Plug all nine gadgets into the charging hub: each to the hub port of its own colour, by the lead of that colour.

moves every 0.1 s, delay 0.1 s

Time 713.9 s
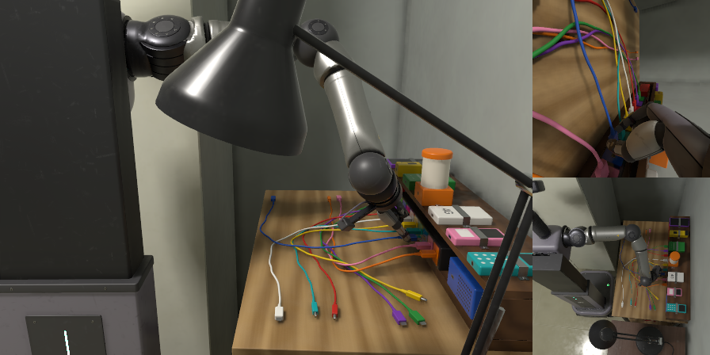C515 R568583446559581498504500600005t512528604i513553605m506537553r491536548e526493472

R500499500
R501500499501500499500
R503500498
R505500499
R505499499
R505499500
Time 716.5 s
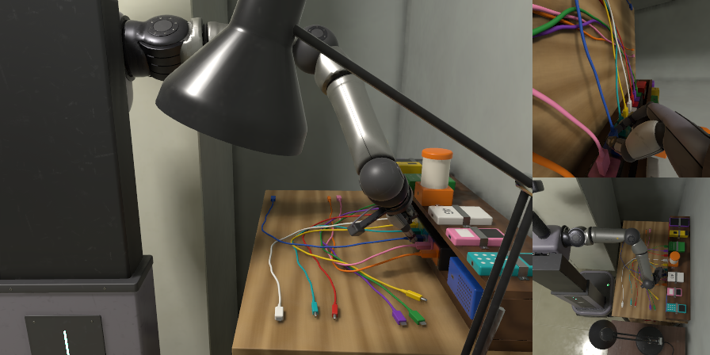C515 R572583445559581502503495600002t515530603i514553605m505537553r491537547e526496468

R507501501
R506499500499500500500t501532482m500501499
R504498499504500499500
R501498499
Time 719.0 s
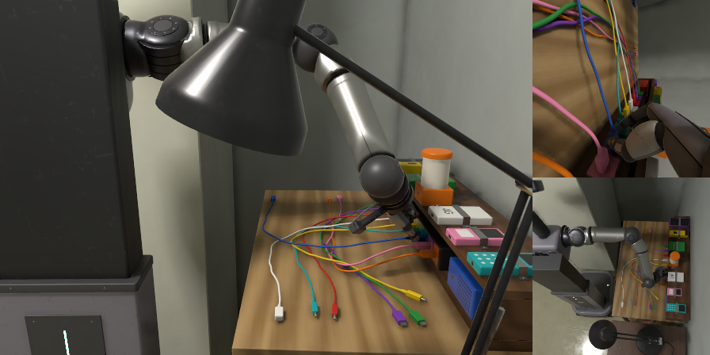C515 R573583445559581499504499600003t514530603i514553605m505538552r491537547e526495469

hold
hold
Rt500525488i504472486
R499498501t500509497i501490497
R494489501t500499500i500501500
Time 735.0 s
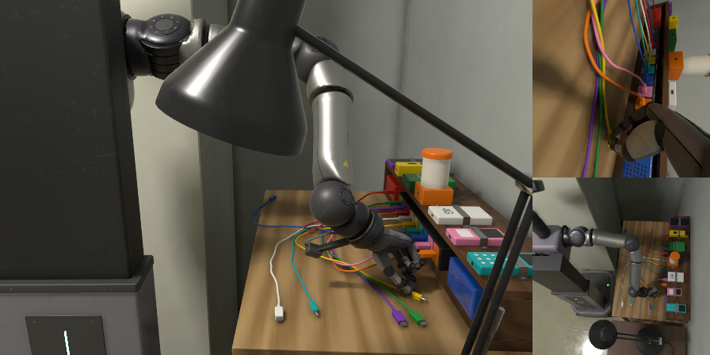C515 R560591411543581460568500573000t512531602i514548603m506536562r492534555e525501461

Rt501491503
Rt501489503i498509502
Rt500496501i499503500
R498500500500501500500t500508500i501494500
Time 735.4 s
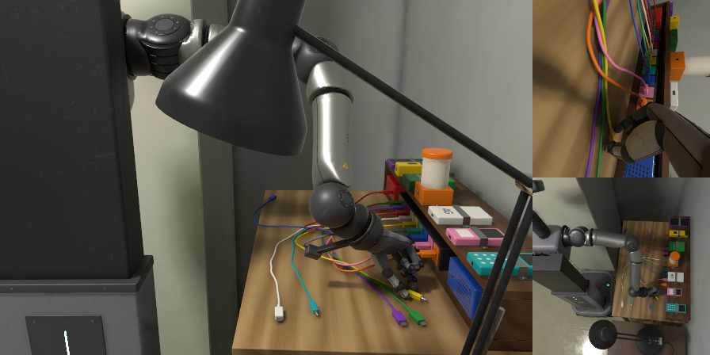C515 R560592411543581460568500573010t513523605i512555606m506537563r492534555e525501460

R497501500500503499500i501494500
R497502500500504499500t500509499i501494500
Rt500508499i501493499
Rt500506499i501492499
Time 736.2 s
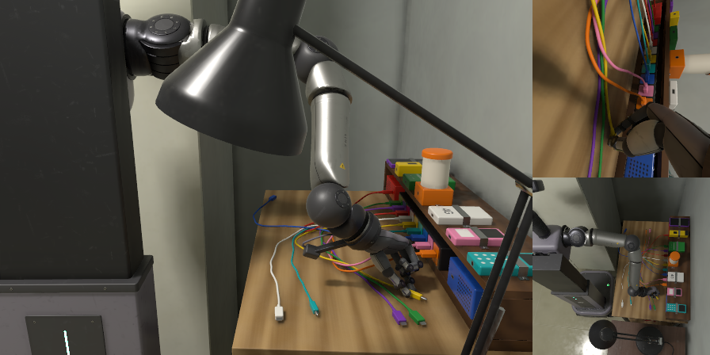C515 R560592411542581459571500571000t512532605i513549606m506537562r492534555e525501461

R505463510500498500500t501512495i502487495m500500497
R502461524500495500500t501507497i500492497m500500497r500500498
R498465541500491500500t504507498i497492497r500500498
R495470557500488500500i500492497m500500497r500500498e497468537
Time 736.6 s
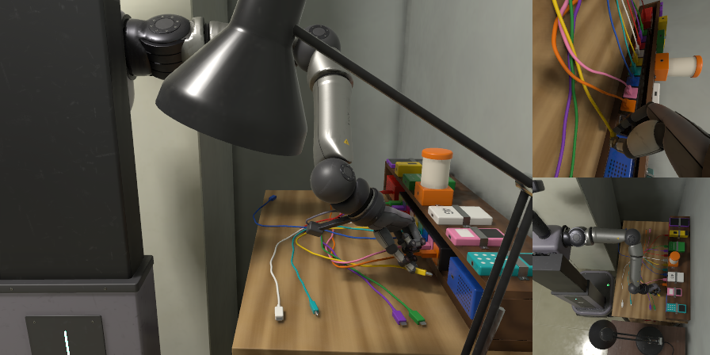C515 R561581414543581460569500573000t510532604i514548606m506537558r492534552e526496467

R492474566500486500500r500500498
R491474570500485500500
R490475570500484500500m500500498r500501498
R491477571500484500500e483466540
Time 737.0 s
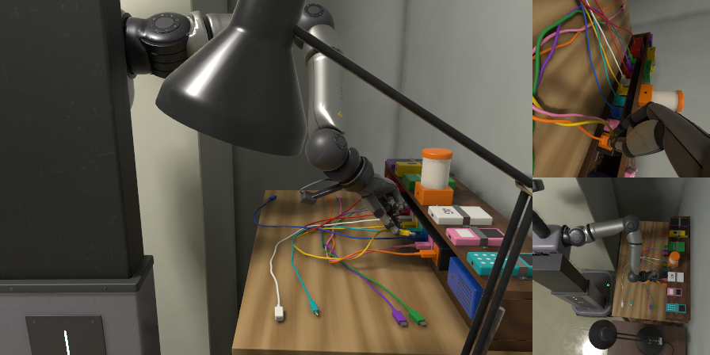C515 R560573435548581466557500582000t512531605i514548606m506537555r492534550e525485480

R492479571500484500500t502511496i501491497m500501498r500501498e480466537
R495482572500484500500t503509497i501493498
R497484572500485500500r500501499
R501488573500485500500
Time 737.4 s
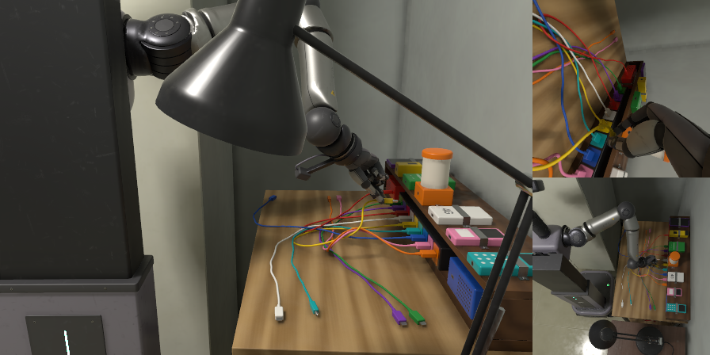C515 R558566458554581475542500591000t512532605i513549606m506538553r491535548e519475492

R504493574501485500500
R507496574501484500500
R509499574501484500500
R510500573500484500500e485490515
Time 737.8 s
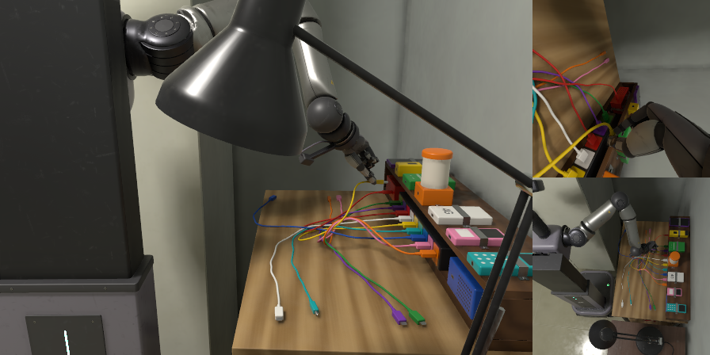C515 R560564482557581485526500597000t513532605i514549606m506538553r491536547e512468502

R511501573500485500500
R513501569500486500500
R516502560500488500500
R520502544500491500500
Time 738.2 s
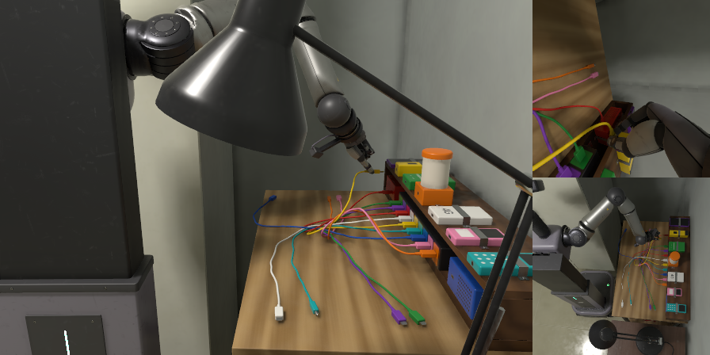C515 R564565505558581494510500600000t513532605i514549606m506538553r491536547e507465507

R525504525
R523503510
R516502502t502510497i501491497
Rt502509497i501492497
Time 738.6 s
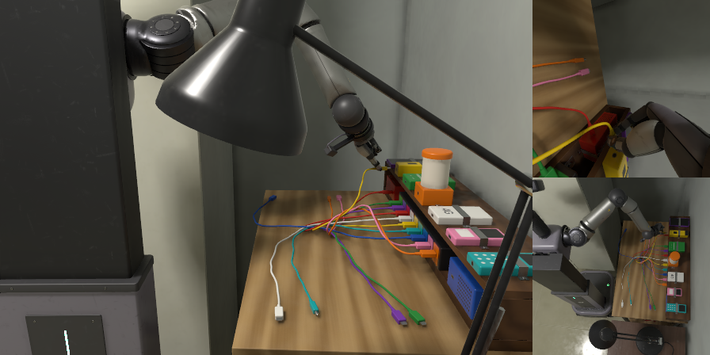C515 R572566513558581498504500600000t513532605i514549606m506538553r491536547e508468507

hold
R499499500
hold
hold
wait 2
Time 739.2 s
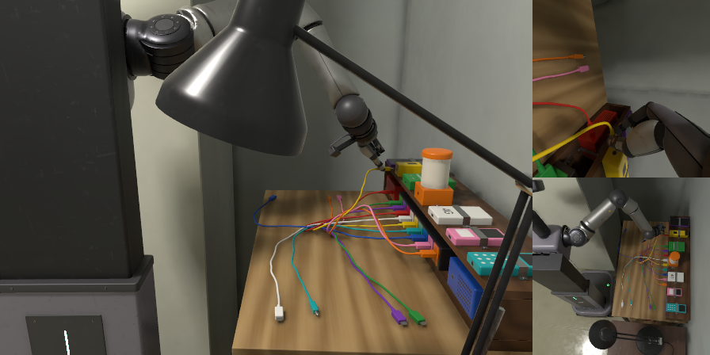C515 R573566513559581498504500600000t513532605i513549605m506538553r491536547e509469506

hold
R499499499
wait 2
R499500498500501500500
R499500497500503500500
hold
R500499498
R502499499
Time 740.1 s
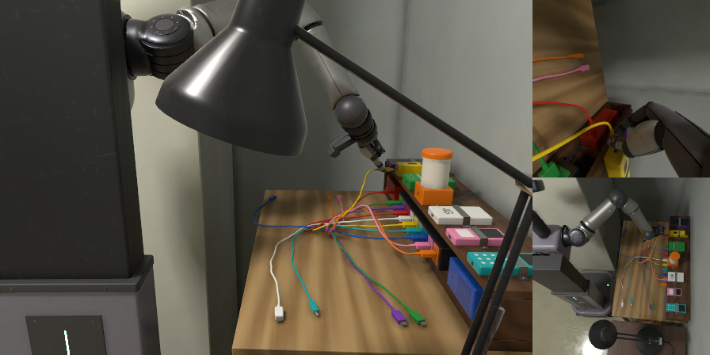C515 R573566512558581497506500600000t513532605i513549605m506538553r491536547e509469506

R504499500
R505499500
R505499500
hold
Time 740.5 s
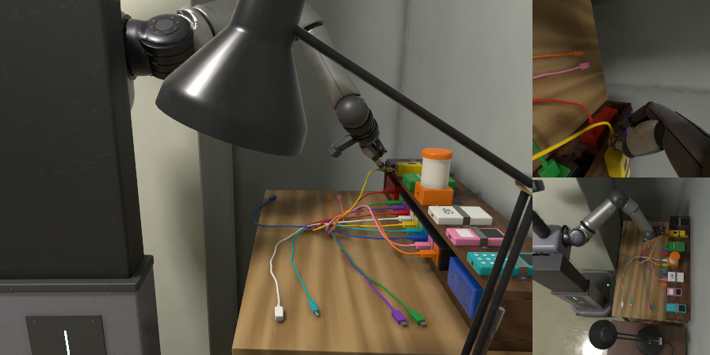C515 R574566512558581496506500600000t513532605i513549605m506538553r491536547e509469506

R502499500
Rt501511496i501491497
Rt501512495i502489496
Rt501514495i502487496
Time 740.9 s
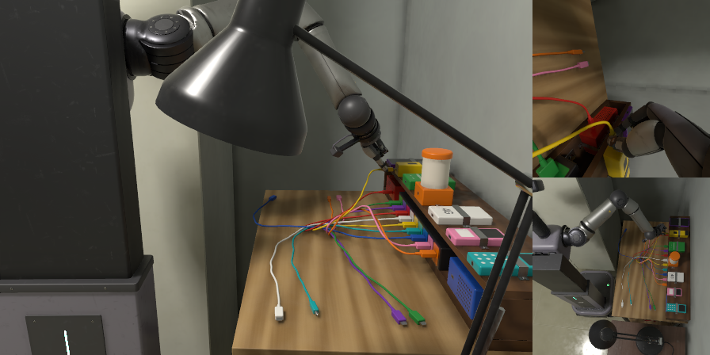C515 R575566512558581496506500600000t514532605i513549605m506538553r491536547e510469506

Rt501515494i502486495
R501500498507500499500t503525489i504476489
R503501496520500499500t505535479i508466479
R505501496t506535478i508466478
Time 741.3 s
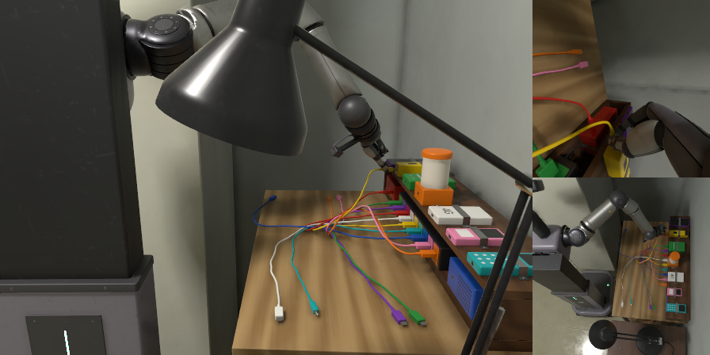C515 R575566512558581497506499600000t513533604i513548606m506538553r491536547e510470505

R506501498500501500500t506535478i508465477
R506500502478500500500t505535478
R506500505464500501500e474491532
hold
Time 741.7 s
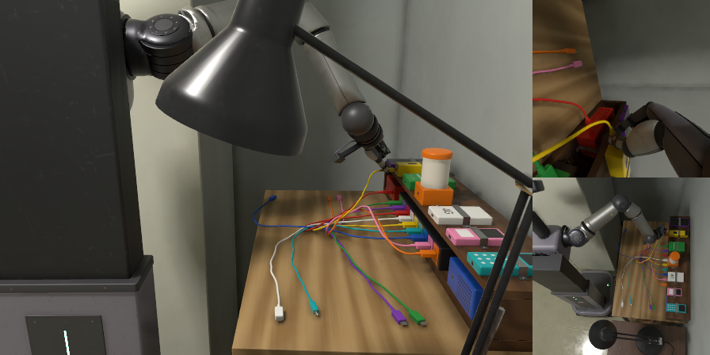C515 R576567512558581502506493600000t514534604i514548606m506538553r491536547e512471503

R506499499496501500500
R506500494520501498500
R506501491536501498500
R506501493528501498500
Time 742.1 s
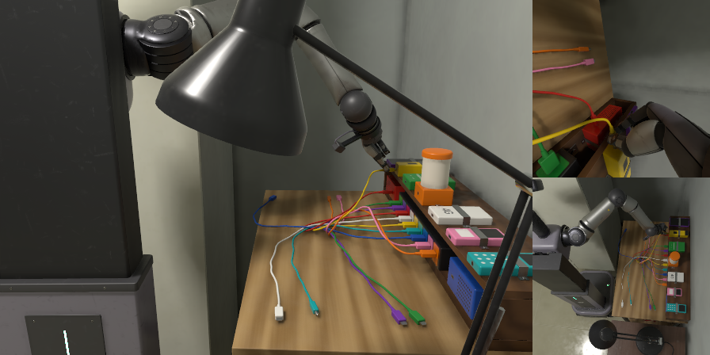C515 R576567513558581491506507600000t515534604i513548606m506538553r491536547e509470507

R506500497504501499500
R506500502479500500500
R506500504464500501500
R506500503
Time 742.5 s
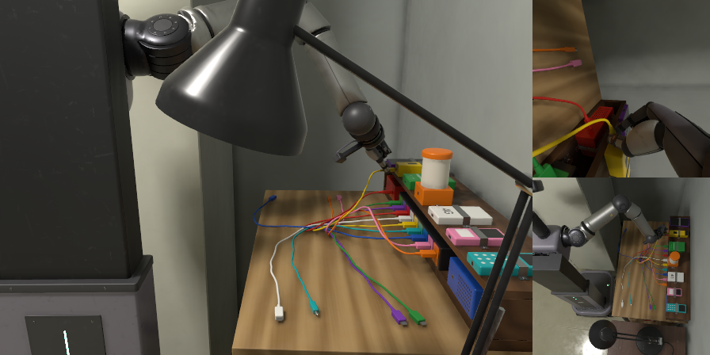C515 R577567512558581503506493600000t515534604i514549606m506538553r491536547e513471502

R506500498496501499500
R504500496513501498500
R502499495515501498500t501534478m500500499r500500499
R501499497509501499500
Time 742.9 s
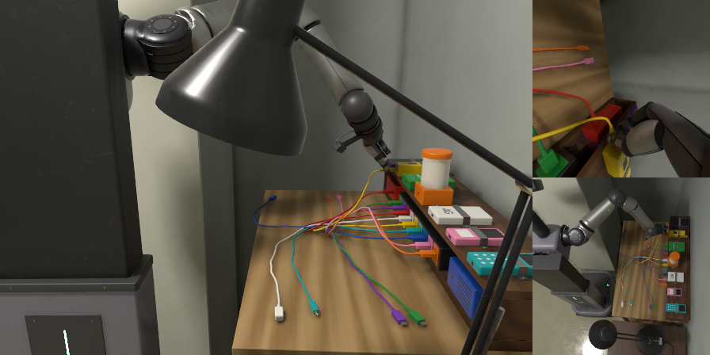C515 R577567513558581490506508600000t516534604i513548606m506538553r491536547e509470507

hold
hold
hold
R502500496514501499500
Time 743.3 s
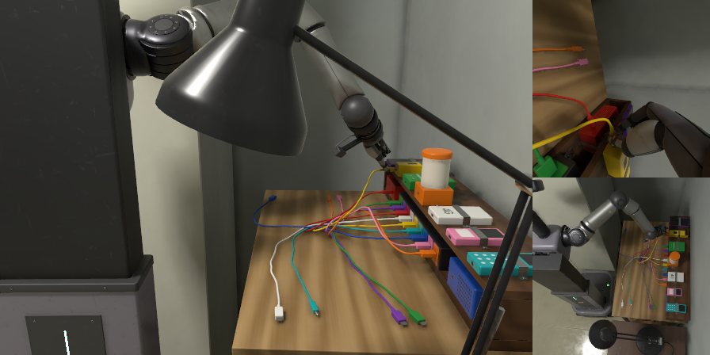C515 R576567512558581496506500600000t515534604i513548606m506538552r492536546e511470505

R503500494523501498500
R503499495511500499500e512505484
R504498499489500500500t502533479i508464476
R504498504470500501500
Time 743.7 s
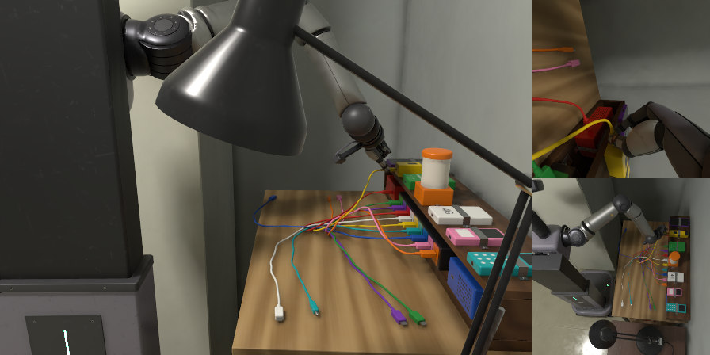C515 R576567512559580508506485599000t514535604i513549606m506538552r492536546e514472500

R503499505465501501500
R503499502484501500500
R503499498506501499500
R503499495516501498500
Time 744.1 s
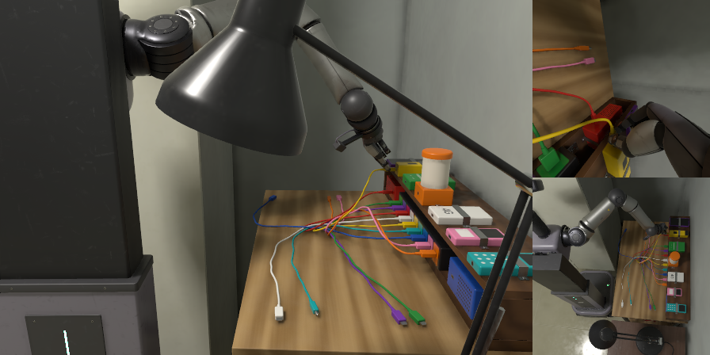C515 R577566512557580485506514599000t514534604i514549606m506538552r492536546e508469509

hold
R503499497506500499500
hold
hold
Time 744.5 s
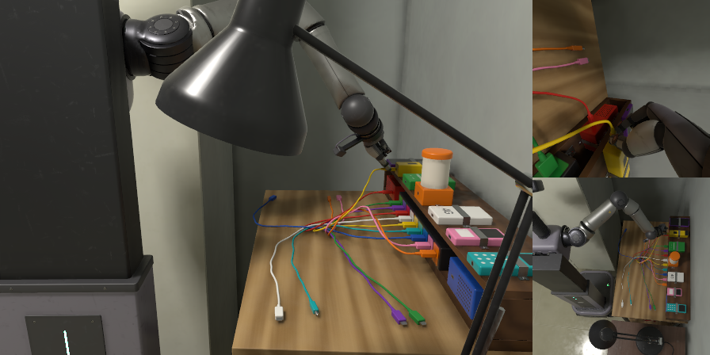C515 R577566512558581496507500600000t513535603i514549606m506538552r492536546e511470505

hold
R503501498514500499500
R503502497523501498500
R504501498511501499500
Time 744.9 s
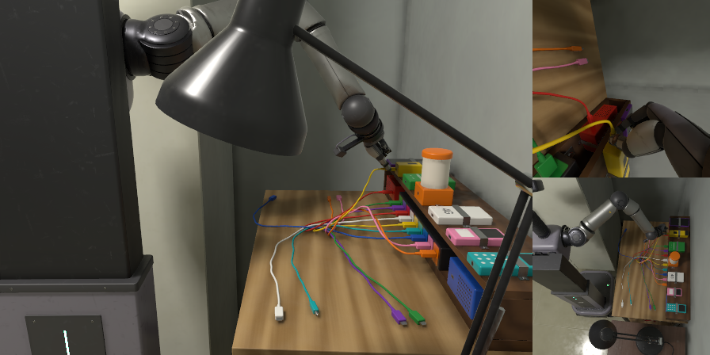C515 R577566512558581498506498600000t512535603i514549606m506538552r492536546e511470504

R505500501489500500500
R504499505470500501500e478490528
R504499507465500501500
R503499503484500500500
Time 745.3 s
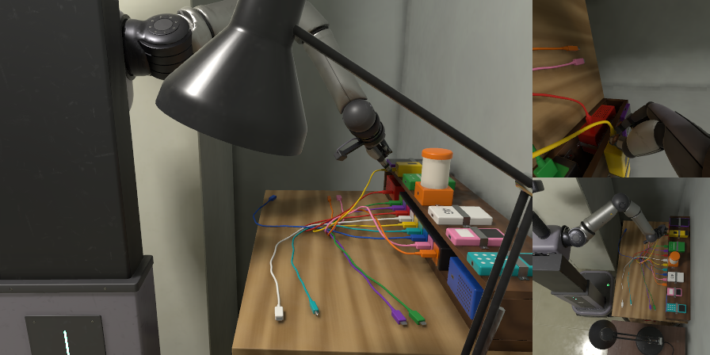C515 R577567512558581498506498600000t512535603i514549606m506538552r492536546e511471504

R503499499507500499500
R503499497516500498500
hold
hold
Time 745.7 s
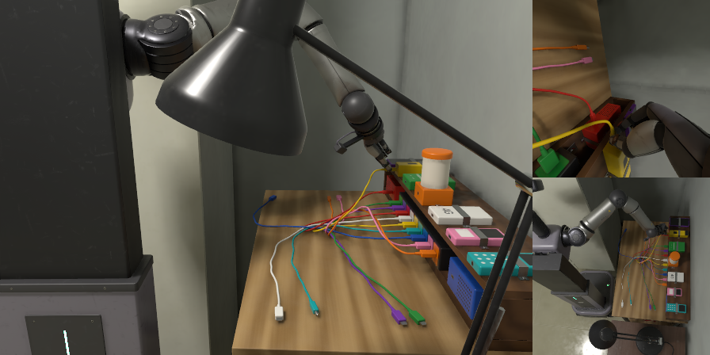C515 R577567512558581492506505600000t512535603i514549606m506538552r492536546e510470506

Rt505533480i508463475
R503500500
hold
R501500500
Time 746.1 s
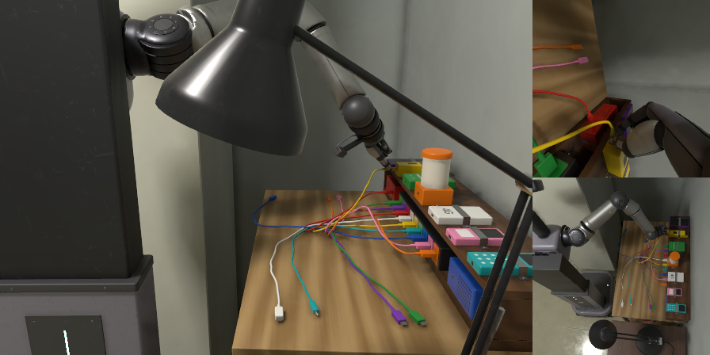C515 R577566512559581496506500600000t512535603i514549606m506538552r492536546e511470504

R499500501
R498500502
hold
R499499501500500500500
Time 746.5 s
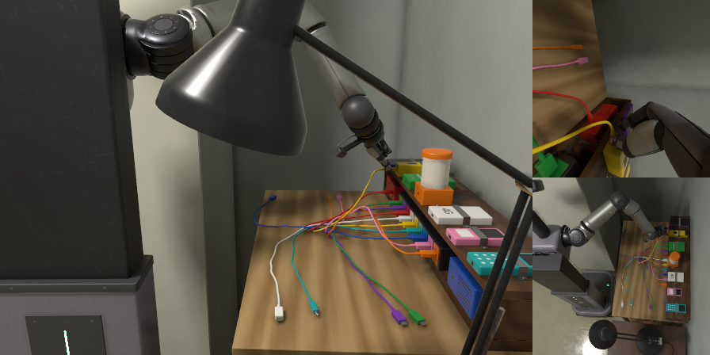C515 R577567512559581496506500600000t512534603i514549606m506538552r492536546e511470505

R499499501
hold
Rt506530483i507466478
R499499501502500500500t507533480i508464475
R501500499511500499500t506531482i507466478
R503501497518500499500t505524488i506472485r500501500
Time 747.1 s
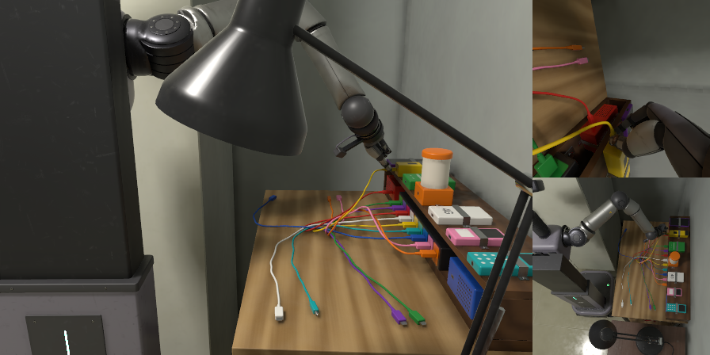C515 R577567512559581497507499600000t512534604i514548606m506538552r492536546e511470505

R504500498508500499500t504516493i504479490m500501499r500501499
R505500501491500500500t503519492i504477489r500501500
R505500504476500501500t503523489i505474486
R505500505472500502500t503527487i506471484m500499501r500500501
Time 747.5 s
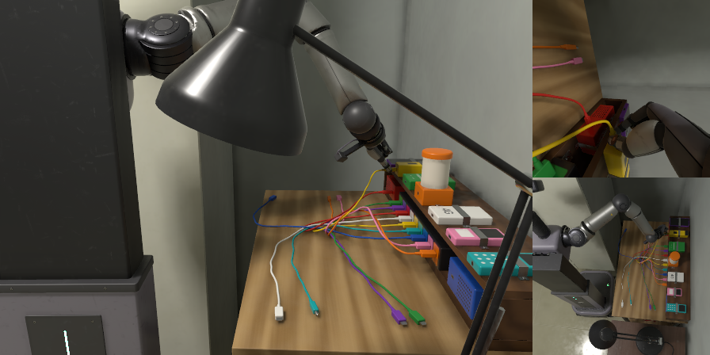C515 R577567512559581501506494600000t514533604i514548606m506539552r491537546e513471502

R504500502487500501500t503531484i506468481
R503500498505501499500t503534480i507467478
R501501497512501499500t503536478i507466477
R499501498510501499500
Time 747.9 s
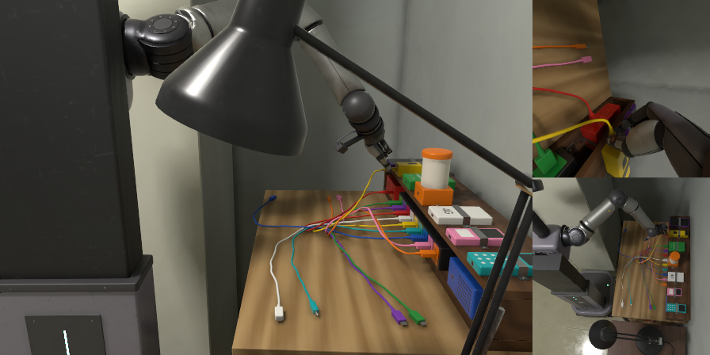C515 R578567512558581491506506600000t515532604i514547605m506538553r491537547e509470507

R499501499
hold
hold
hold
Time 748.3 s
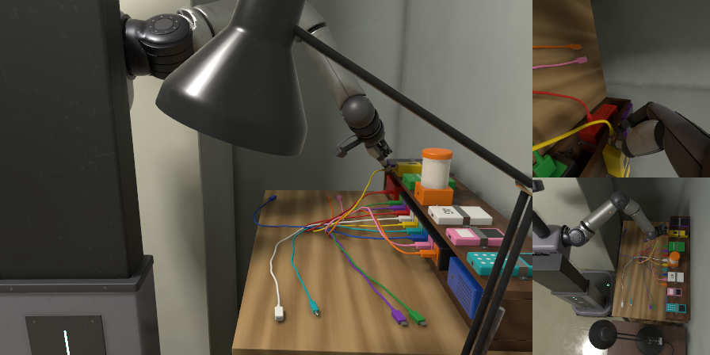C515 R577567512558581496507500600000t514533604i514547605m506538553r491537547e511470505

R500500500t501519492i503481491
R499499500t500499500i500499500
Rt500498500i500501500
R498498500t500498500i499502500
R494489500t500497500i500503500
R487479500500501501500t500492500i500507500m500500502r500499502
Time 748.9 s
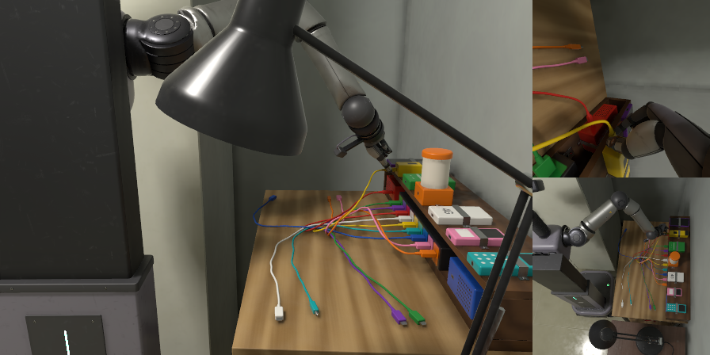C515 R577567512558581496507500600001t514530605i514550606m506538553r491537547e511470505

R481474503502506504500t499493500i499507500m500497503r500498505
R478475506504513509500i499504500m500499507r500498505
R478482510508523516500t499499500m500499506r500498506
R479490512510530522500m499501505
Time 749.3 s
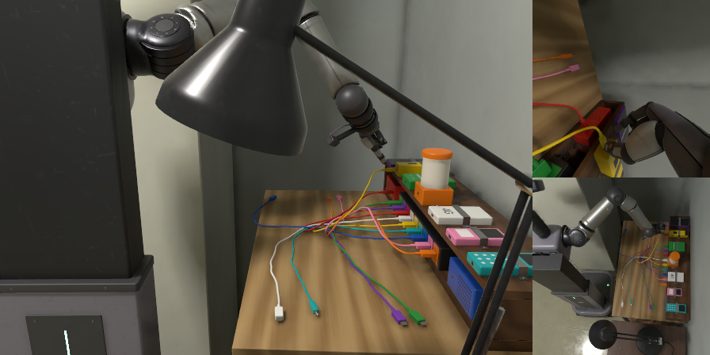C515 R573560513555583495512498599010t513523605i513556606m506535556r492535551e506464507

R480495513512535526500m499501503
R480498513513537527500m500500502r500500501e500479477
R480501512515538526500m500500502r500500501
R480504511517538524500
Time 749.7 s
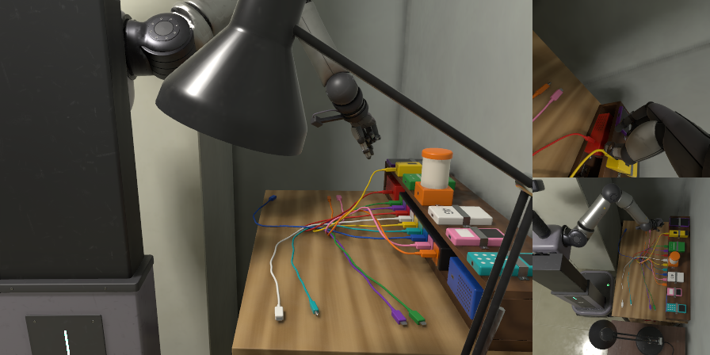C515 R566558517529595491547494588010t513523605i513556606m505536561r492534555e503456504

R480508510521537522500
R481512509524537518500
R482515508527537515500
R482518507528537512500
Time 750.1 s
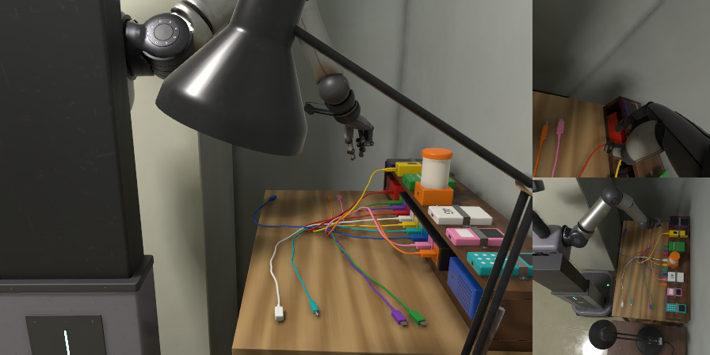C515 R559561521503600506580494560010t513523605i513556606m505536562r492534555e505453498

R483520506529537510500
R482521505528537510500
R482522505528536509500
R482525506525533508500
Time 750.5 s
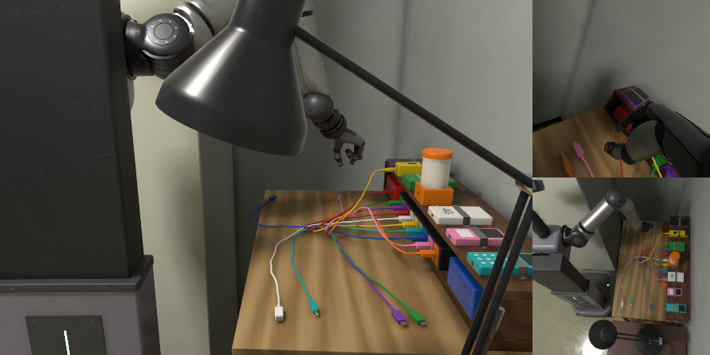C515 R553567524499593537598493521010t513523605i513556606m505536562r492534555e508458498

R482531507519525506500
R482536508512516504500
R483538508506508502500
R486535507
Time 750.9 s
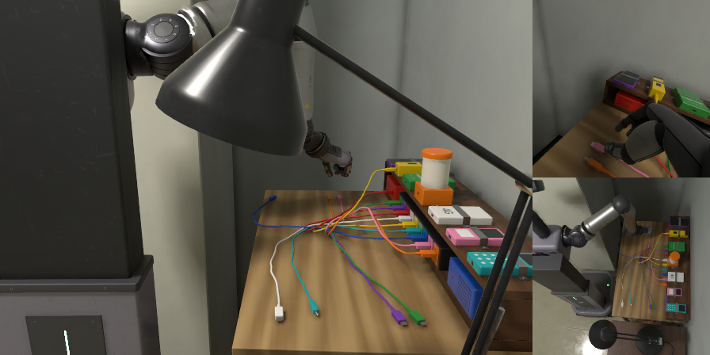C515 R548576527507582557599499489010t513523605i513556606m505536562r492534555e515468496

R490524504
R494513502
hold
hold
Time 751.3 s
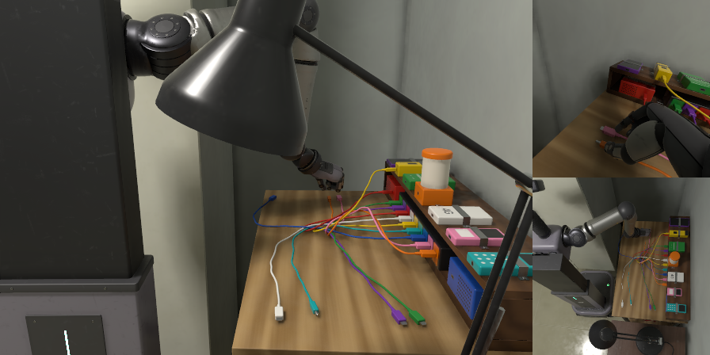C515 R544585529508581558599500486010t513523605i513556606m505536562r492534555e519478495

hold
hold
R500505500t500501500i500498500
R500512500500501500500
R499517500
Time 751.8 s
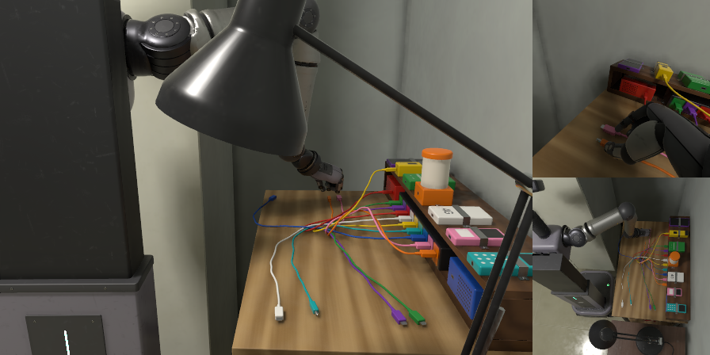C515 R544586529508581558599500486010t513523605i513556606m505536562r492534555e519479494

R499518500
R499513500
hold
hold
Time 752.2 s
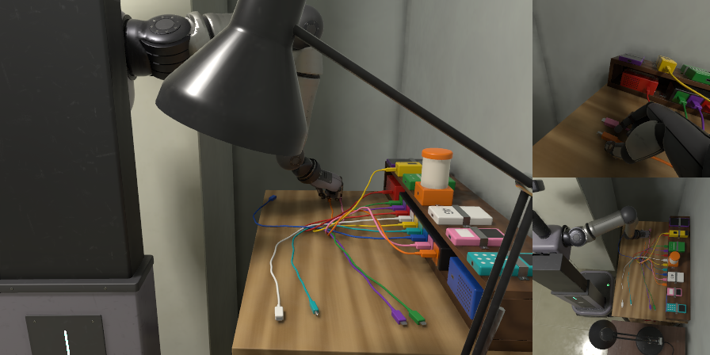C515 R544591529508581558599500485008t513524605i513554606m505536563r492534555e521485492

hold
hold
R499501500t500505500i501493500
R499502500
Rt500505500i501493500
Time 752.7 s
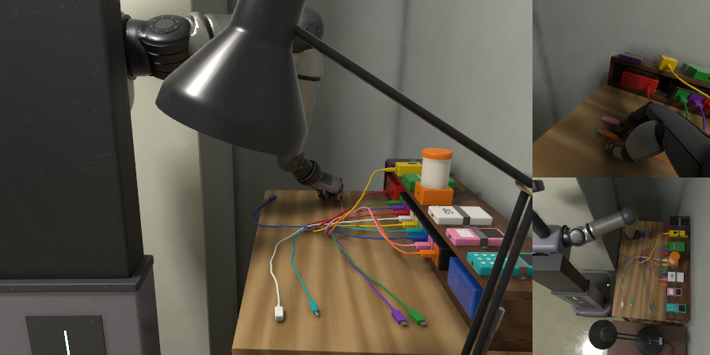C515 R544592530508581558599500485007t513525605i513553606m505536563r492534555e521486492

R500502500t499506499i500493499
Ri501493499
R500500500t499502499i500496499
R501490500t499509497i501491497m500500499r500500499
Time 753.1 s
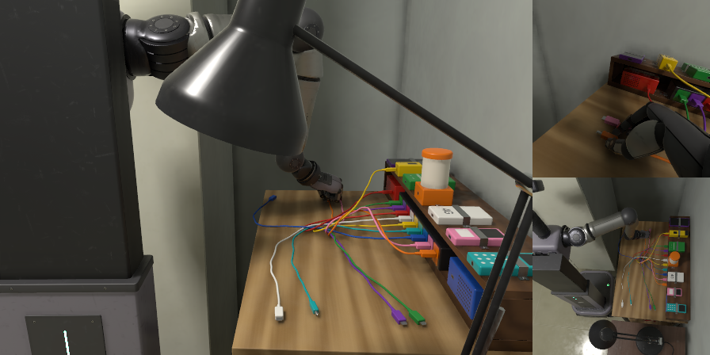C515 R544592530509581558599500485001t514528605i514547606m505536563r492534555e521486492

R502478500t500515495i502486494m500500497r500500497
R503464500t501517494i503485493
R504456498t501511497i502491496m500500497
R506453493500504499500t501509497i501493497m500500497r500500498
